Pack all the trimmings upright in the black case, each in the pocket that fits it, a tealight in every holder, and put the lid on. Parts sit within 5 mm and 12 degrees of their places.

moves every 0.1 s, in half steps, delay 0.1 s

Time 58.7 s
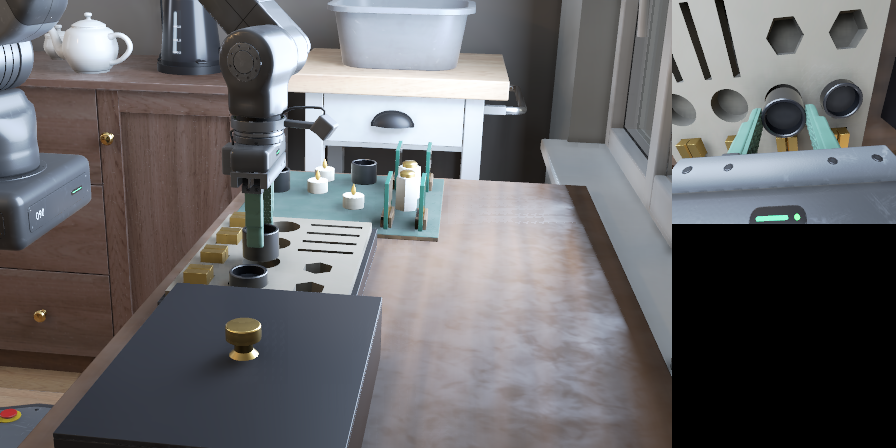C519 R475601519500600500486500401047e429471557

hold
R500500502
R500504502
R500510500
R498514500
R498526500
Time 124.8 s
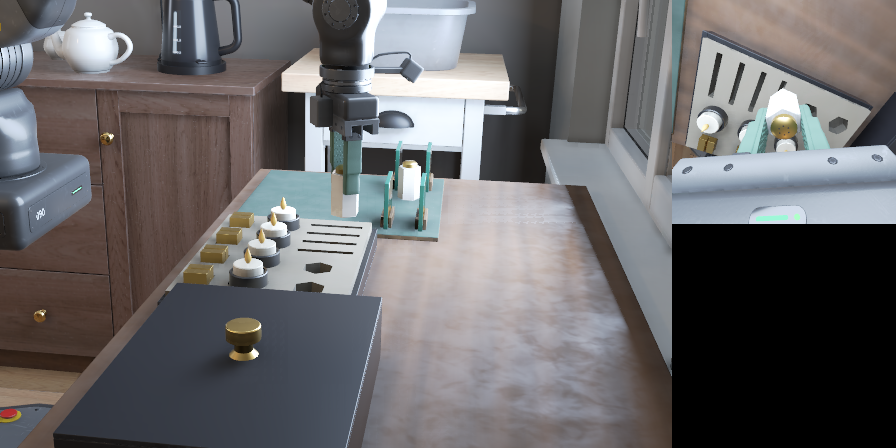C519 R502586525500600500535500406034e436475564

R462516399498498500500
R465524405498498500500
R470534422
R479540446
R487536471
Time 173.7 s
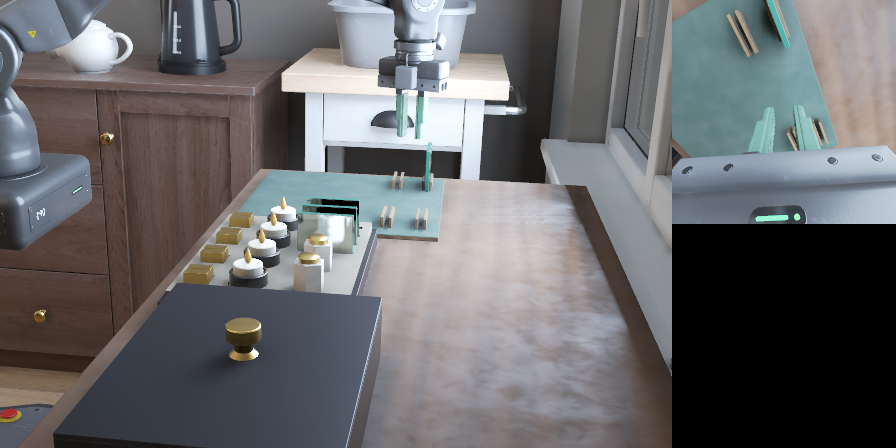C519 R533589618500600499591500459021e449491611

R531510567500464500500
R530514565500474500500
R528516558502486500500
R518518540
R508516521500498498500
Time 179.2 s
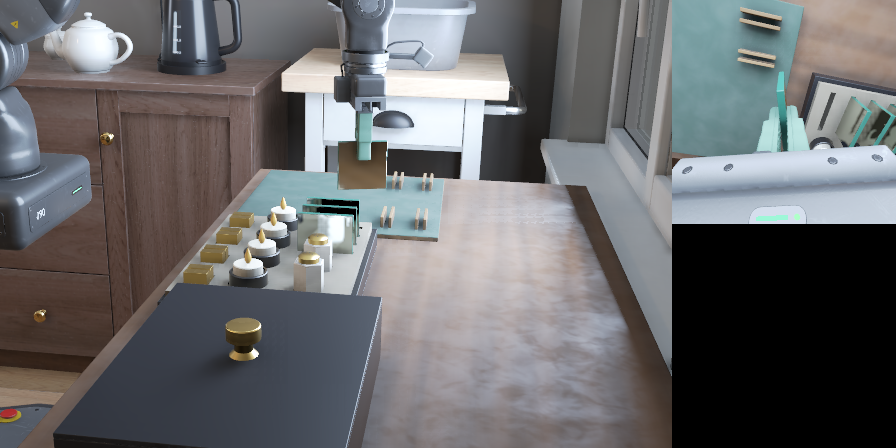C519 R509588574500600500510500401007e437473588

R468510441500532500500
R471516445498522500500
R473520450498510500500
R481520468
R488518483500500500500
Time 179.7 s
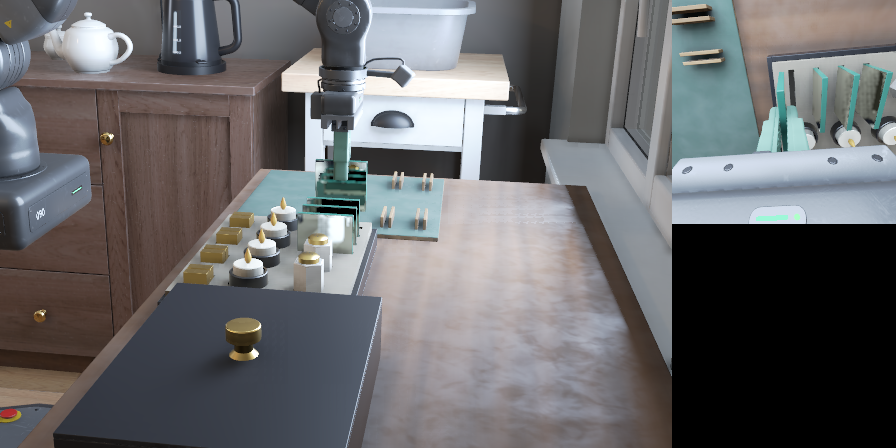C519 R502592558500600500486500401007e436472580

R495510494
hold
hold
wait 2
R498500502
hold
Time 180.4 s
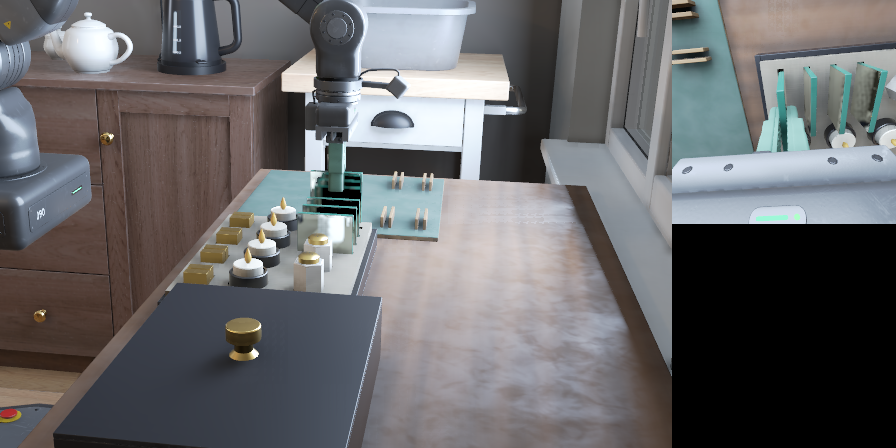C519 R500595556500600500486500401007e437472579

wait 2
R500498502
R500500502
R498506502
R498512500
R498524500
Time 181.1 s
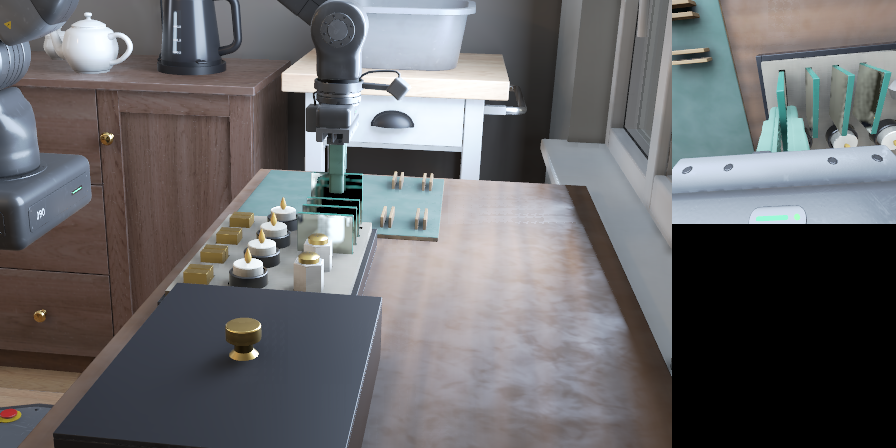C519 R500596556500600500486500401007e437473579

R498532500
R498522500
hold
hold
hold
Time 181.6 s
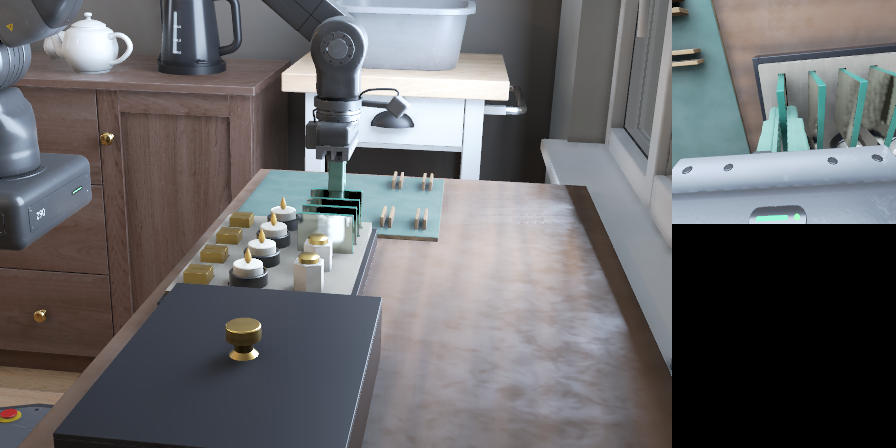C519 R500601556500600500486500401007e440476579

hold
R500498500500500500509
hold
R498498500
hold
hold
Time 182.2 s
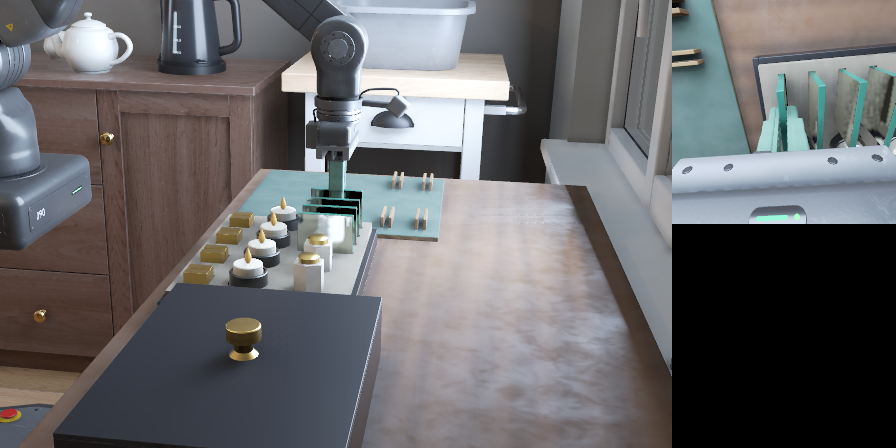C519 R501601556500600500486500401007e440476579

hold
R498494500
R498482500
R498470500
R498464500
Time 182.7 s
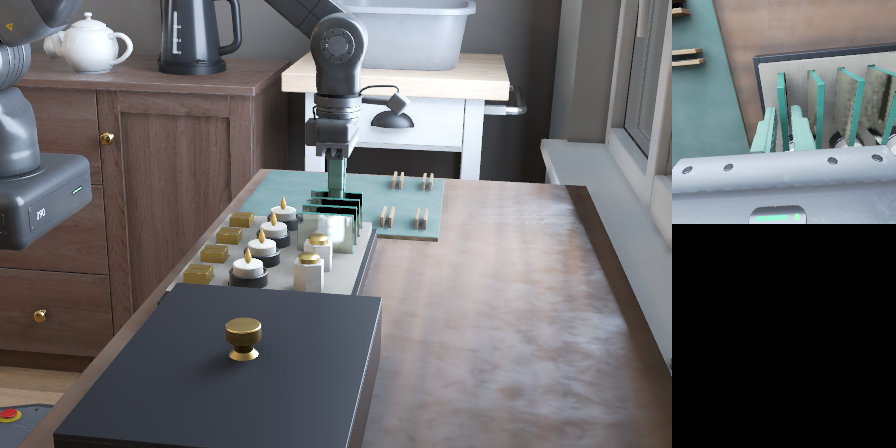C519 R500600556500600500486500401016e439475579

R496458484500500500537
R492452457
R485458429
R479470412
R478482400
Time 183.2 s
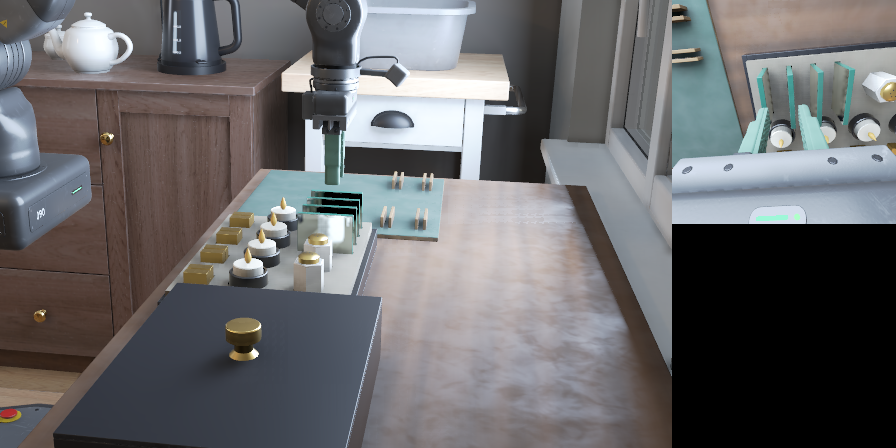C519 R499588548500600500486500401043e433470575

R478486396
R478490398
R478492398
R480496397
R480496397
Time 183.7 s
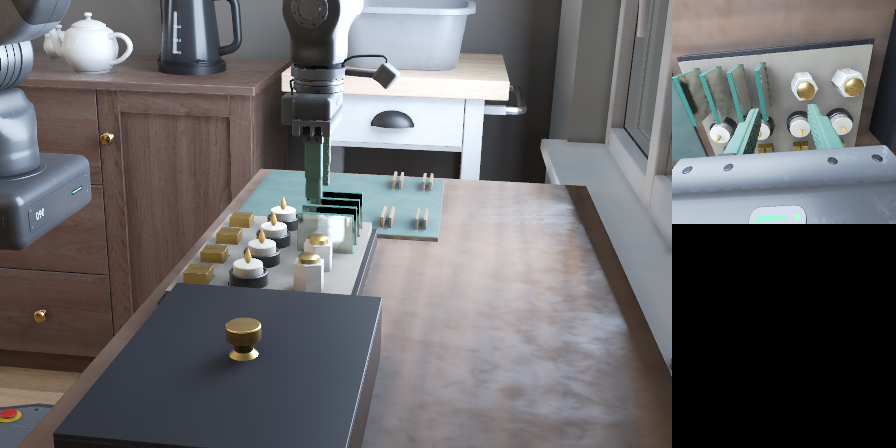C519 R494585519500600500486500401053e431471560

R478496398
R478498398
R478498398
R478500398
R478500398
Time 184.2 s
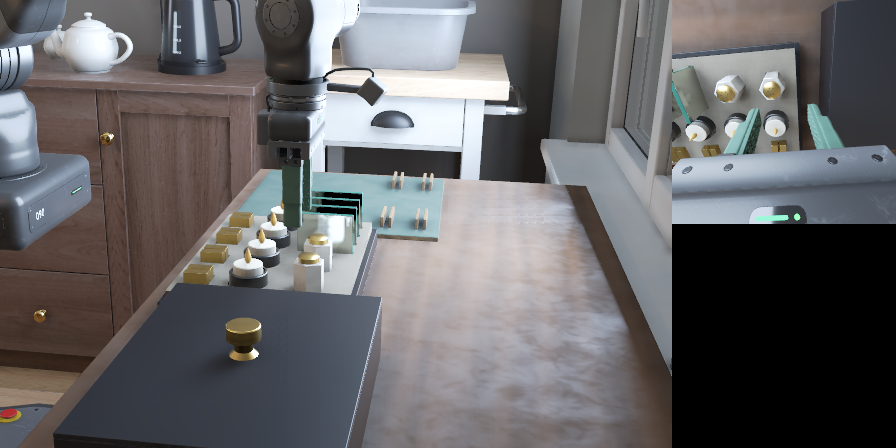C519 R488585490500600500486500401053e431478545

R480500397
R480500399
R478502400
R478504400
R480506401
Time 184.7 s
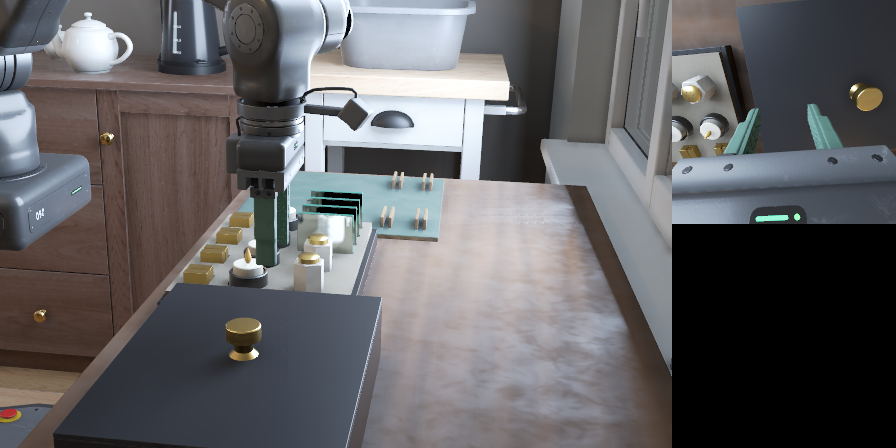C519 R483585462500600500486500401053e430489528

R481508411
R485510427
R489512447
R491512469
R495508486
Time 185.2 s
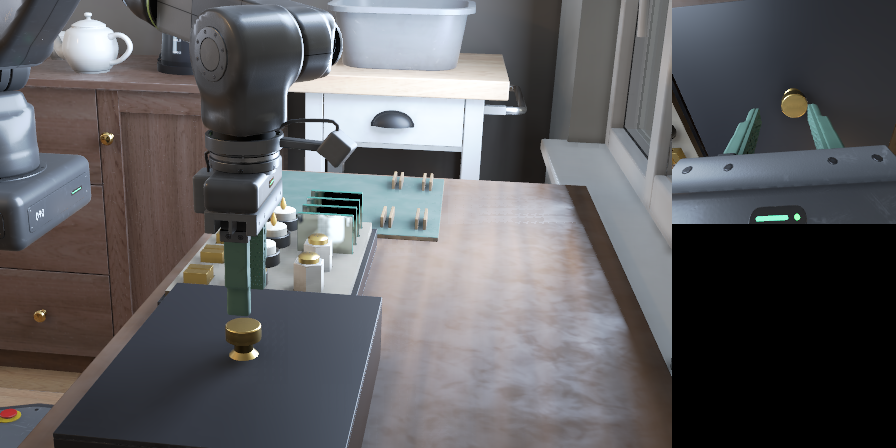C519 R479588439500600500486500401053e430506514

R498502496
hold
hold
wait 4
R500496504
hold
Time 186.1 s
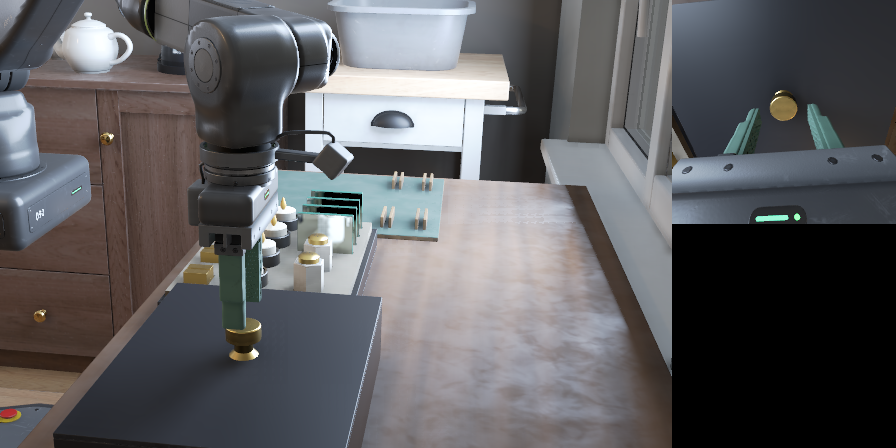C519 R478590437500600500486500401053e430508513

R498498502
hold
R498508502
R498524502
R496536502
R496536502
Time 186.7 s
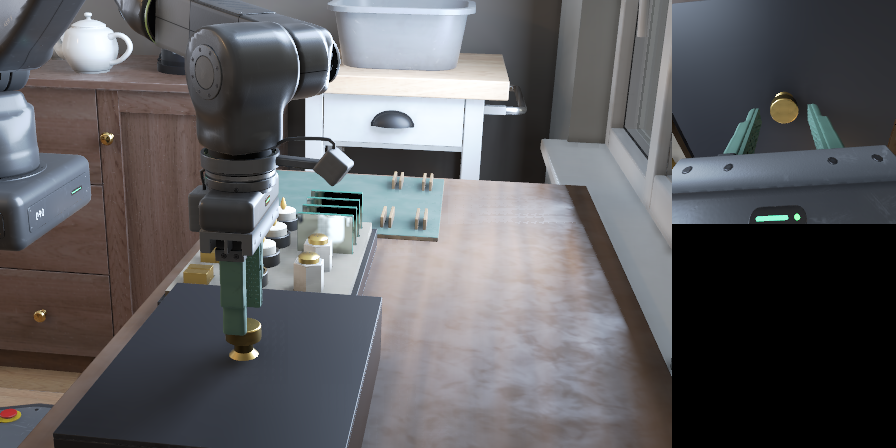C519 R478592437500600500486500401053e431509513

R498524502
R498510502
hold
hold
R498498502500502500472
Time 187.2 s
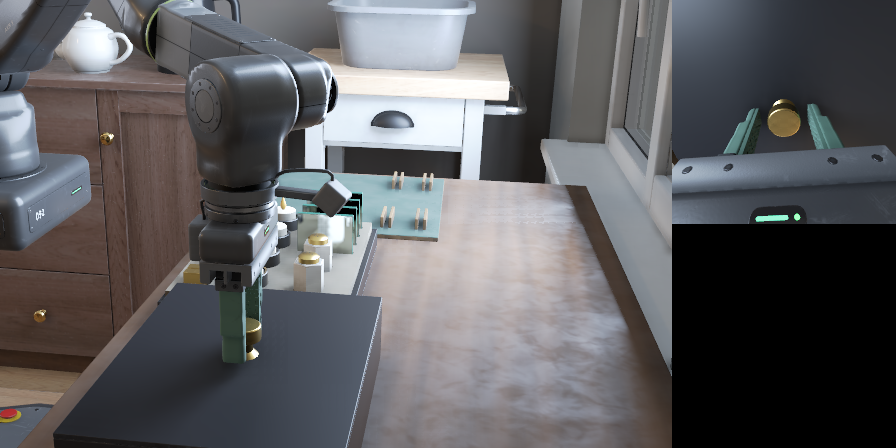C519 R478598437500600500486500401053e431511512

hold
hold
hold
hold
hold
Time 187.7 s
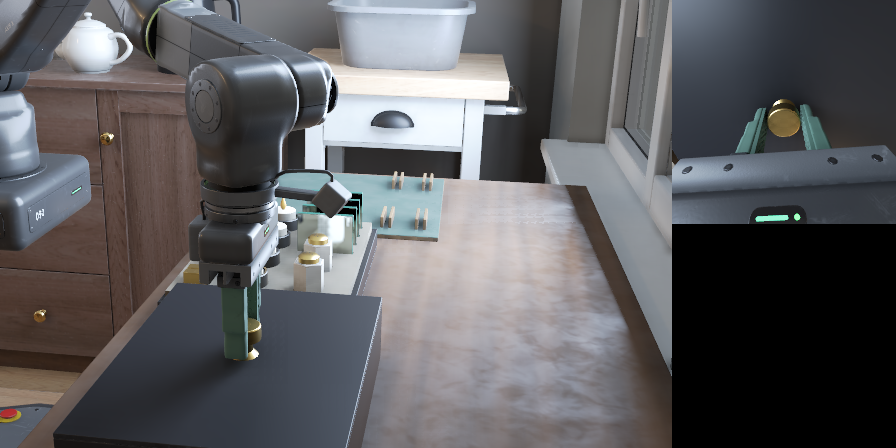C519 R478599437500600500485500401033e431511512

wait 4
R498478504
R499458506
R499428514
R501406528
R501402550
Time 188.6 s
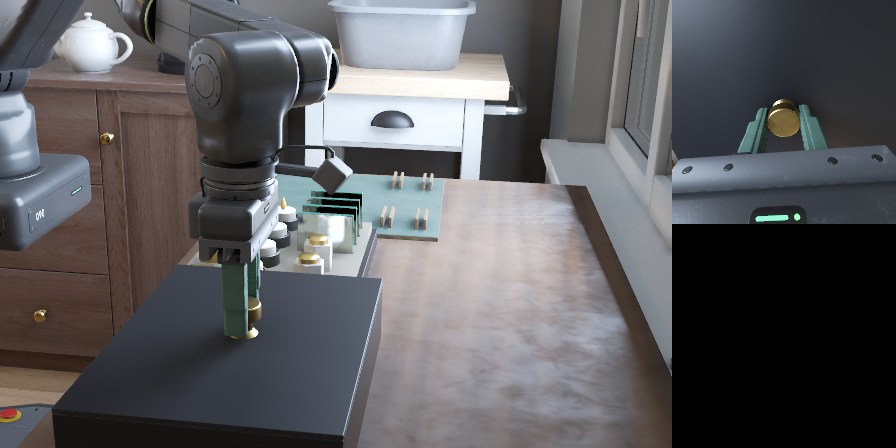C519 R478591438500600500485500401033e430507514

R501414572
R502430588
R501444598
R502460604
R502472608
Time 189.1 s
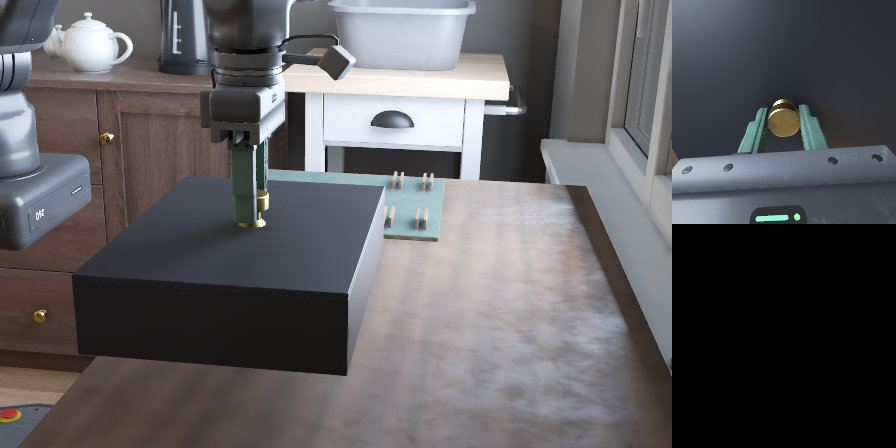C519 R479571458500600500485500401033e426484529

R503482610
R503488612
R501492612
R501494612
R503498612
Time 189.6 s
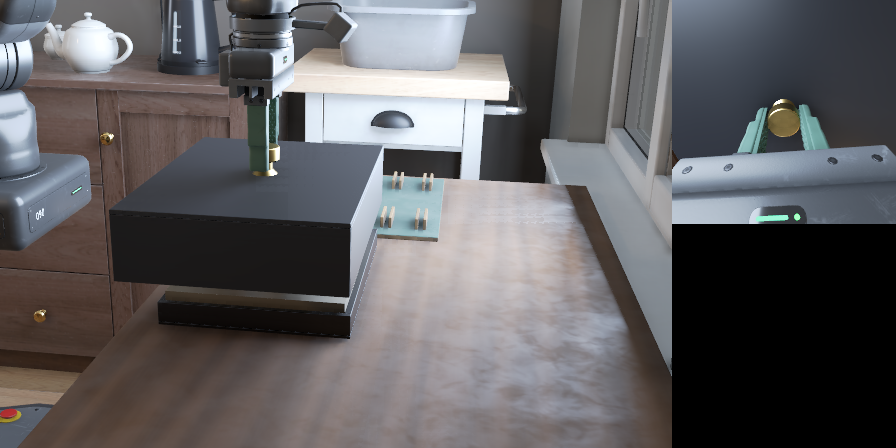C519 R480567488500600500485500401033e420468548

R503500612
R503502610
R502508606
R501528590
R501548568
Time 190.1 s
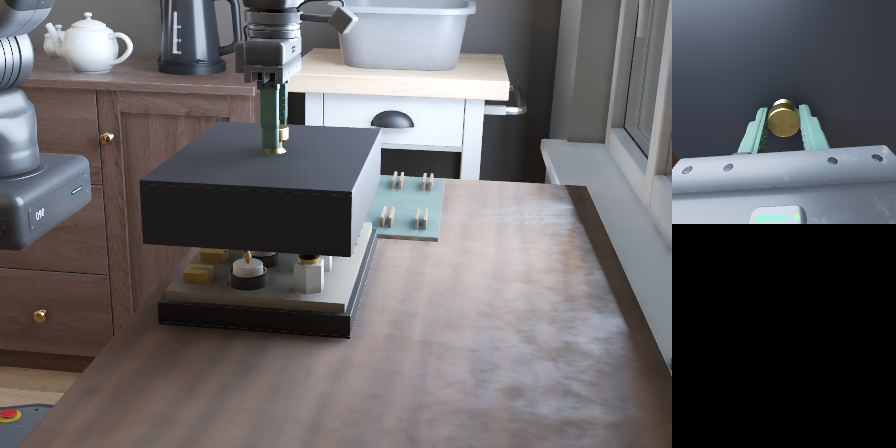C519 R481569518500600500485500401033e417460563

R500562538
R499564512
R498548500
R498528500
R496510500
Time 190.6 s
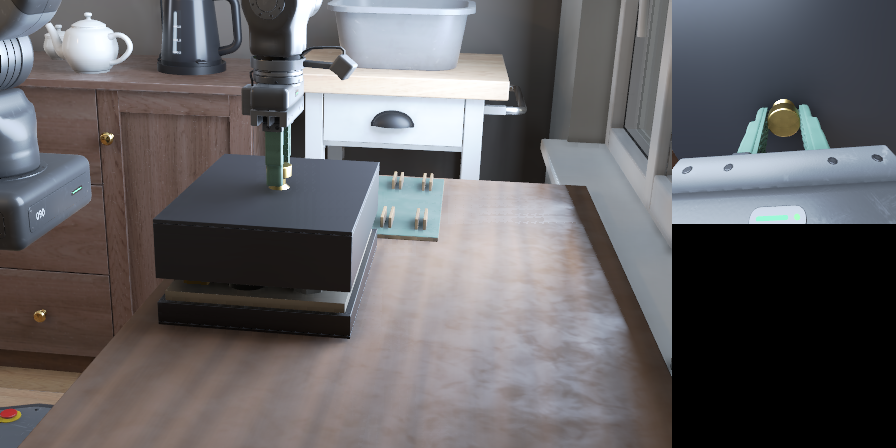C519 R481585527500600500485500401033e423464565

hold
R498496500
hold
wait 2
R500498502
R500502500
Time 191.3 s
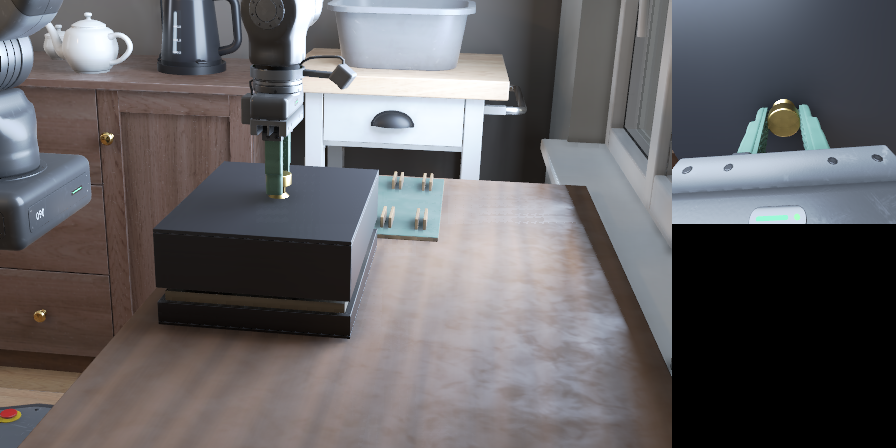C519 R481587527500600500485500401033e424465565

R500506500
R498510500
R498514502
R498514502
R498508502
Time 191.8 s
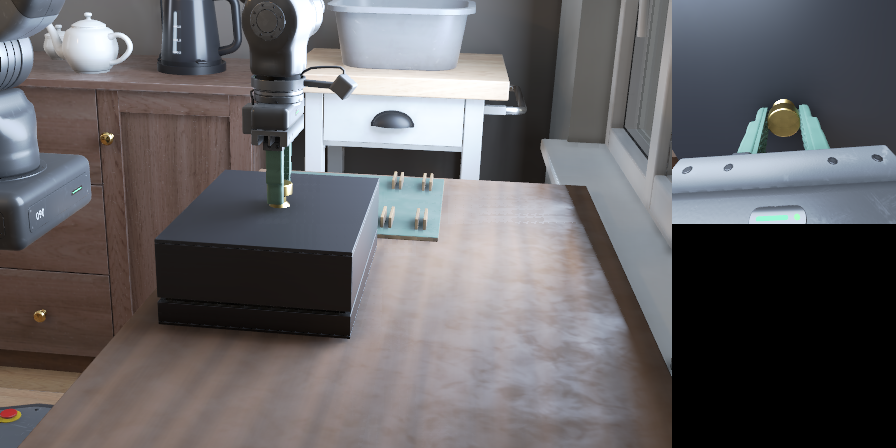C519 R481590527500600500485500401033e426466564

hold
R498496500
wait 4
R498498500
hold
hold
R498500500500500498510
hold
R498500500500500500500
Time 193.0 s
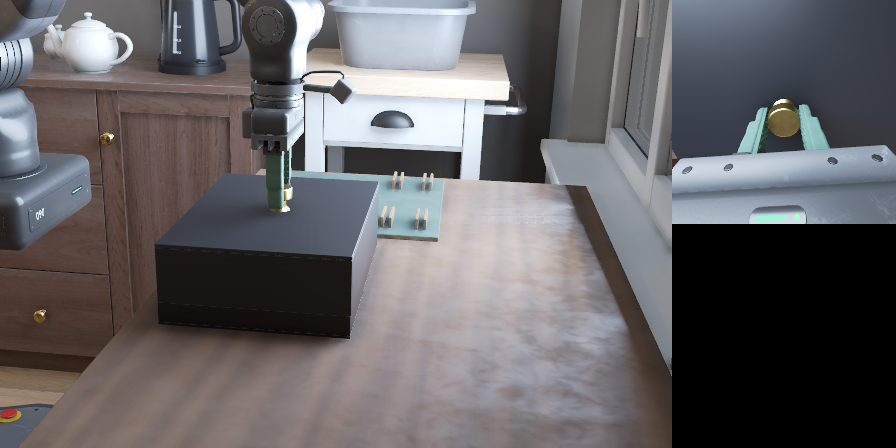C519 R481591527500600500485500401033e426467564

hold
hold
hold
R498492502
R498480502
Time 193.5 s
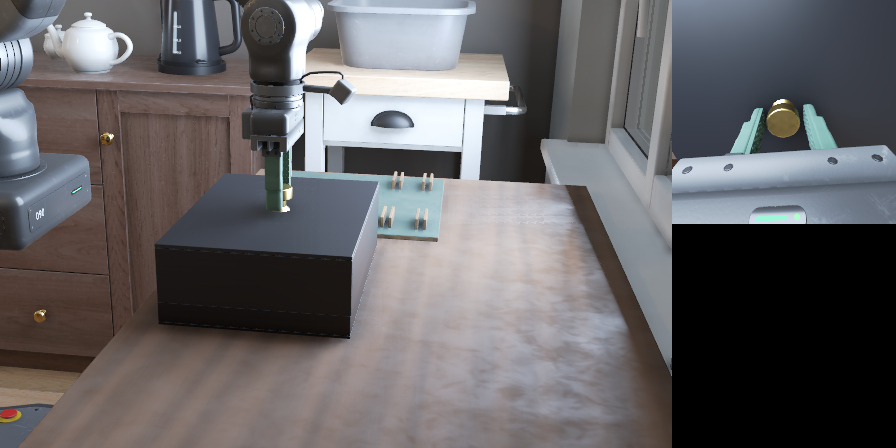C519 R481591527500600500485500401043e427467564

R498466502
R498452500
R490436501500500500527
R478424504
R461422508
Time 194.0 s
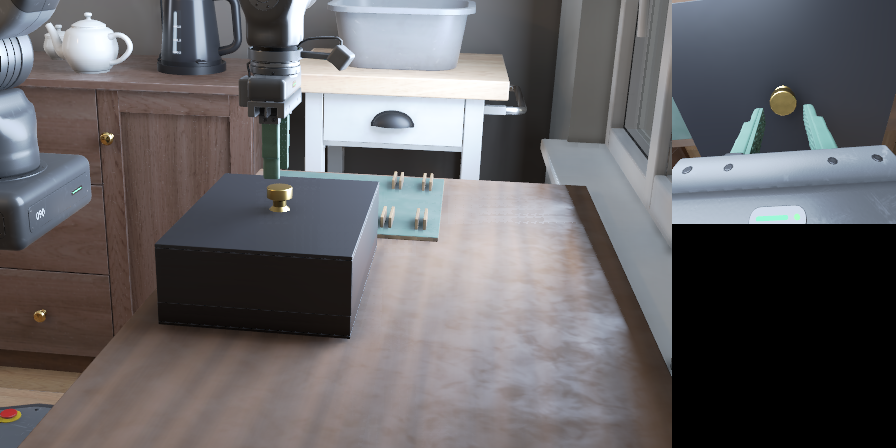C519 R480579527500600500485500401043e420462566

R443432510
R439450510
R447466509
R462480506
R482490502
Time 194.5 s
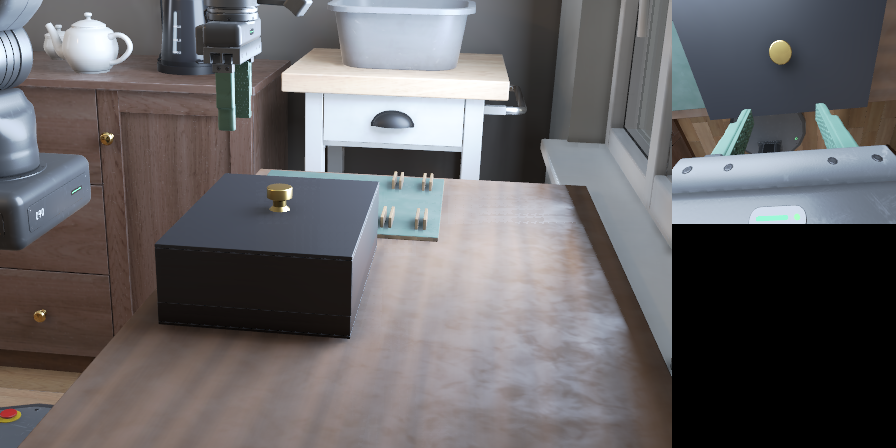C519 R466564529500600500485500401070e404453571

hold
hold
hold
hold
hold
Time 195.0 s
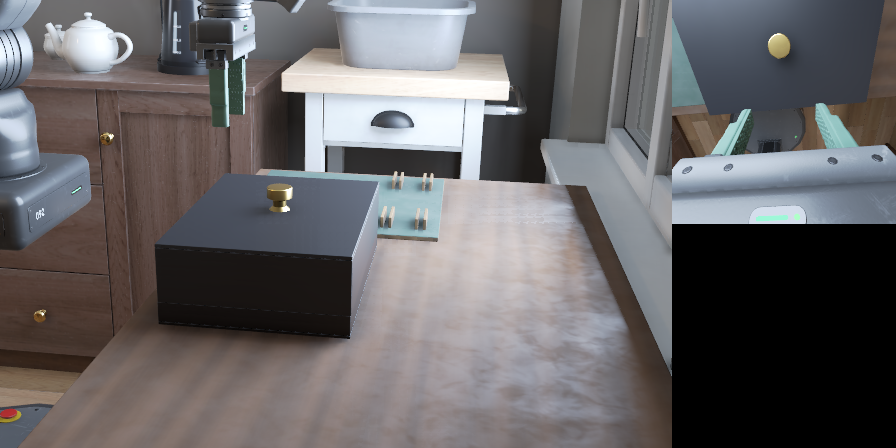C519 R465564529500600500485500401070e402452571

hold
hold
hold
hold
hold
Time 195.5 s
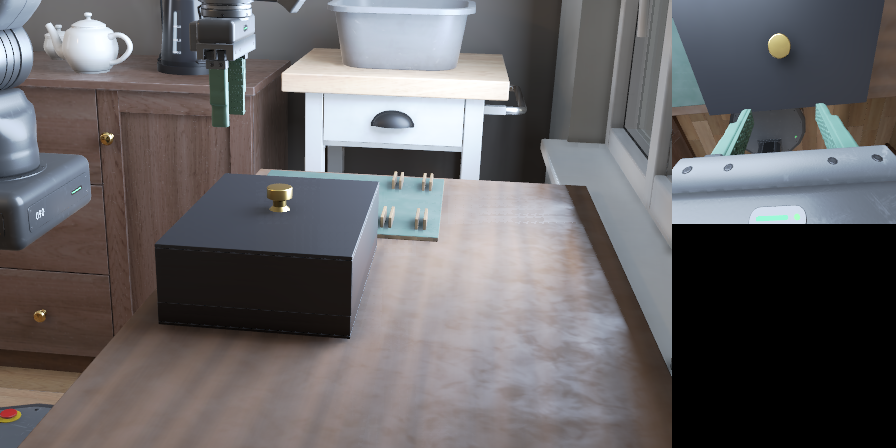C519 R465564529500600500485500401070e402452571

done
